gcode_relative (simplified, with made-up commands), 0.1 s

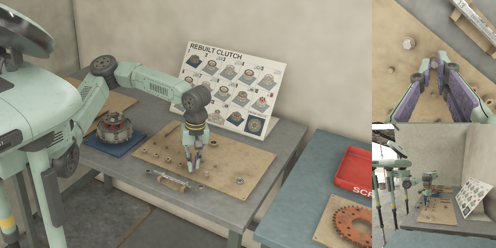R 574 -247 34, 0 0 -100, -70 71 0, 10. Base. Camera -301 -855 856, 68 50 -53, 61 -79 3

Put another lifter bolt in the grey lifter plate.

G91 G1 X0.0 Y0.0 Z3.5 A0.0 B0.0 C0.0 S7.7
